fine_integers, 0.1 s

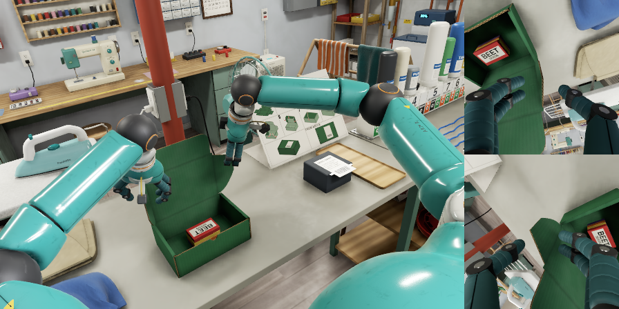R 665 -156 222, 46 -2 -89, -75 53 -40, 50, tips 0 -34 146, 12 33 146, -12 33 146. L 626 115 222, 47 -3 -88, 39 91 18, 50, tips 0 34 146, 12 -33 146, -12 -32 146. Base. Camera -39 253 674, 75 -44 -49, -55 -83 -9
66507,-15608,22168,-13136,23695,-3464,4955,0,-3367,14570,1151,3292,14645,-1151,3304,14625,62556,11546,22207,5860,25910,1102,4963,0,3412,14573,1152,-3276,14642,-1151,-3245,14650,0,0,0

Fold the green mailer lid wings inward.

67175,-15677,21003,-13102,23682,-3392,4943,0,-3396,14575,1151,3282,14662,-1152,3363,14637,63095,11535,21028,5748,25938,1130,5013,0,3442,14577,1152,-3343,14647,-1151,-3279,14655,-2,3,0
